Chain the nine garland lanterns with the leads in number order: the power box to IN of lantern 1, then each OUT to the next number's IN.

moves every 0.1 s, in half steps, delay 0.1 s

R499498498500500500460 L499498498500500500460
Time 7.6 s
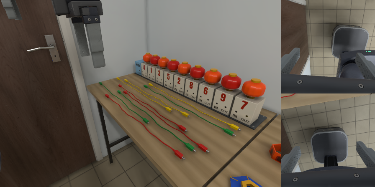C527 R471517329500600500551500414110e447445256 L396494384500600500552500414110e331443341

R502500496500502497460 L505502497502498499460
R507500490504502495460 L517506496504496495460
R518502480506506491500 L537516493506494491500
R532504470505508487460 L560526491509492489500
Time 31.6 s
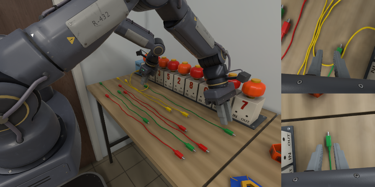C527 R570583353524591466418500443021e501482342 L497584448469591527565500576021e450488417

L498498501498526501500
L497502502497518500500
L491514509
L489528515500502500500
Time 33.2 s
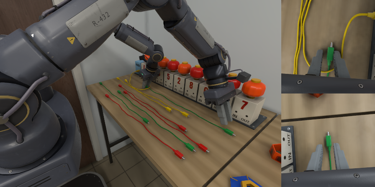C527 R570583353524591466418500443021e501482342 L500591452474591531580502560021e451494420

hold
hold
hold
L499498498
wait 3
R501510494500502500500 L498496504502506499500
R503522488 L499496508502510499500
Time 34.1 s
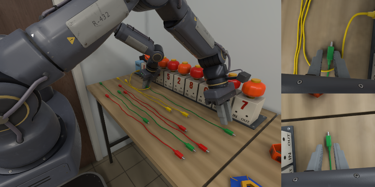C527 R570583353524591466418500443021e501482342 L500591452474591532580502560021e451494419

R504528485498502501500 L499496508503510500500
R503524488500502500500 L499498506503508500500
R503522490500502500500
R501518492500502500479 L498500501502502499479
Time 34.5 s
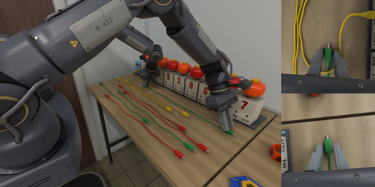C527 R571589350523591465417500445021e503486342 L501591453477591535584500554021e451492419

R501510494
R500504497
hold
L497498500
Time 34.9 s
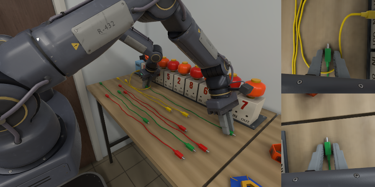C527 R572591349523591465416500445012e504488342 L501591453477591535584500554015e451492419

hold
R497494500 L497494500
R497474500499498498500 L497474500
R495448503499496498500 L497450500500504500500
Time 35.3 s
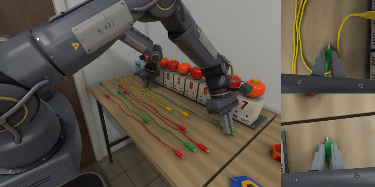C527 R572591350523591465416500445011e504488342 L500591453477591535584500554011e451492419

R489424515500486500500 L497426502500512500500
R478414531501476502500 L495414503500524500500
R466424549502468499500 L496424505501532502500
R458440565502464499500 L497438507501536502500
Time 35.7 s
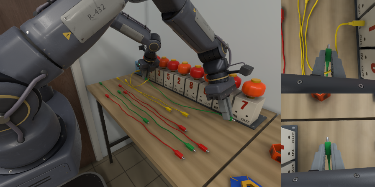C527 R568574355529591469426501433011e497474340 L500574454482591539591500541011e445479418

R455464571502462499500 L499462508500536503500
R456478573501460502500 L500478510498538501500
R457490575501460502500 L500492510501538502500e478486518
R457496575502460499500 L501496512501538502500e480488520
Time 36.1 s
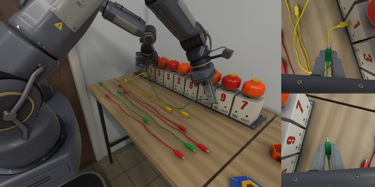C527 R560569368535591478444501417011e491469341 L500569456491590542598501519011e441474419

R456498576503460498500 L501498512501538502500
R455498574503460500500 L499498513500538500500
R458500572503462500500e491502509 L500500510500538500500
R457498575503460500500e494504509 L501498509500538500500
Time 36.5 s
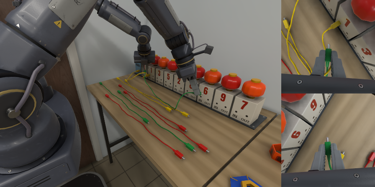C527 R550569386540591492474503404011e486466344 L501569459503590543599502488011e435471424

R459498573502462499500e494504512 L501498509501538502500
R456498576502460499500 L500498510501538502500
R457502575503460500500 L500500510500538503500
R459504576503460500500 L501502512498538501500
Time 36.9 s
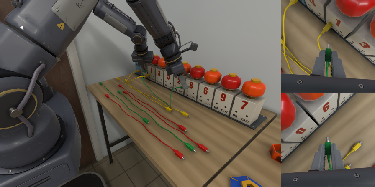C527 R542569402541591504502504400011e484467347 L501569461514590541592504461011e431469427

R463510576502462499500 L504512512500538500500
R466520576502462499500 L508522514500538500500
R472534574503460500500 L513534518501538502500
R481542570503460500500 L516542518501538502500
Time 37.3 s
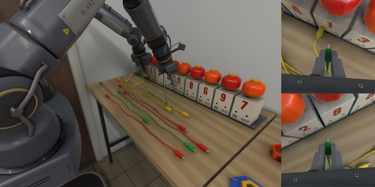C527 R535572416539591515526504404011e484470351 L502572464523590536580504440011e428470432

R491544553503462500500 L516544516501536502500
R498538538504464499500 L515538514500536500500
R502526520504470499500 L510528507500530500500
R503516508502478499500 L505516504500520500500
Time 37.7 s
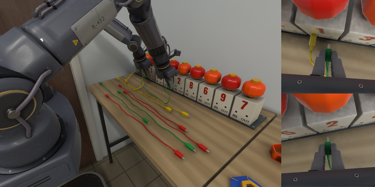C527 R534581427533590527553506415011e491480353 L506582467531591529560505420011e427479440

L502506499
hold
R499498498500500500500
hold
R502500499 L502498499
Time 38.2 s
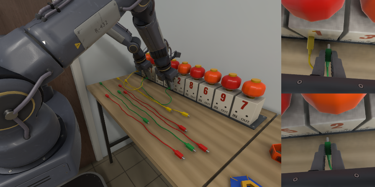C527 R534582427532590529557506418011e492481353 L506583468532591528557505418011e427480441

R508498501 L507498503502502499500
R513498505502500499500 L513498508
R515498507 L513498511
R512498506 L511498509502500499500
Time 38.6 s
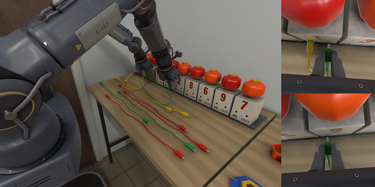C527 R536583428532590529557506418011e493482353 L508583469532590528556505418011e428481441

R513496508 L511496509
R516496508 L517496510
R523496511 L519496513
R524494513 L522494514
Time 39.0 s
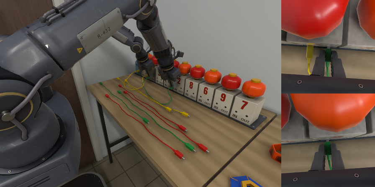C527 R539583430531591528557506418011e495486353 L510583470531591528557506418011e429484442

R521494509502500496500 L519494513
hold
hold
R506496501 L504496502
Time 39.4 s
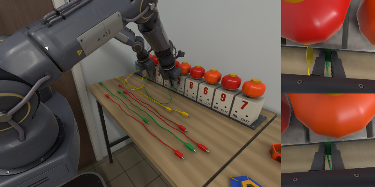C527 R539583430530591528557506418011e495487353 L511583471531591528556506418011e430485442

R495496496 L495498496
R494498495 L494498495
hold
hold
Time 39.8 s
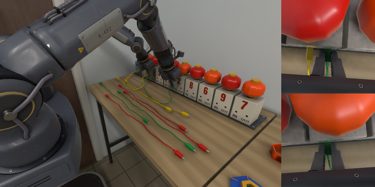C527 R539583430532590529557506418011e494485354 L511583471533590529557506418011e429483442

R498496497500500500510 L498496497500500500510
R500496497 L499496498
hold
hold
hold
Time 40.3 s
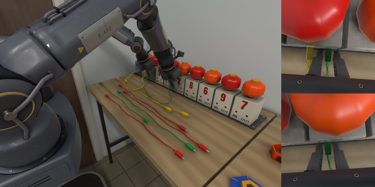C527 R539583430532590529557506418021e494485353 L511583471533590529556506418021e429483442

R499498498 L499498498
R495494496 L498494497
R493486493500502500500 L494488495500498500500
R489476491500510500500 L489480491500488500500e498488494
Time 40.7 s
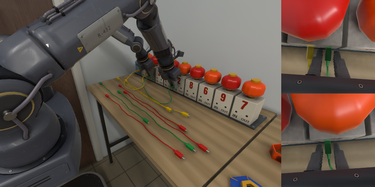C527 R539582430532590529557506418021e494484353 L510582470533590529557506418021e429483442

R483470487500522500500 L485472489500478500500
R480462482498532501500 L482466486499470498500
R479460473497536500500e466466507 L477464485499464498500
R482466464497538500500 L470466489502460499500
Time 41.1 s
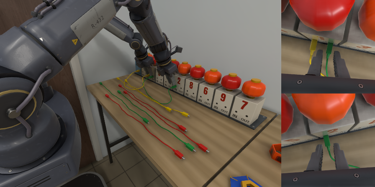C527 R535574426537590521539505408021e487476354 L506576468527590534572505431021e428476437

R487474455498538501500 L465470493502460499500
R493482449498540501500 L459478497499460498500
R496488446497538500500 L456486500499460498500
R497496448497538500500 L453496504499460498500
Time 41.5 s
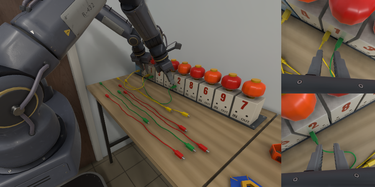C527 R533571416541591509513504401021e481470354 L499571467517590540589504454021e428470431

R499500444498540501500 L453498506500460500500
R503504446498538501500 L455502510500462500500
R504506443498540501500 L455506510499460498500
R506508447497540500500 L454510511499460498500
